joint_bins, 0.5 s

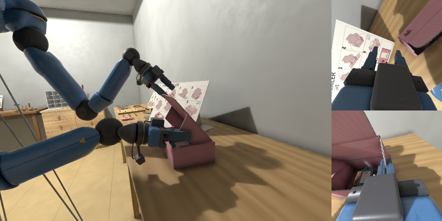R joints -9 -5 108 -19 -26 18, 615 -164 103, 98 1 -21, 1 -100 2, 6. L joints -13 25 116 0 -97 -53, 636 88 230, 67 -16 -72, -70 -46 -55, 50. Torso joints 617. Base. Camera 458 -576 264, 23 96 -18, 97 -24 -7

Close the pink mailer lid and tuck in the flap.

128 128 128 128 128 128 0 98 171 80 100 97 91 164 128 128 128 128
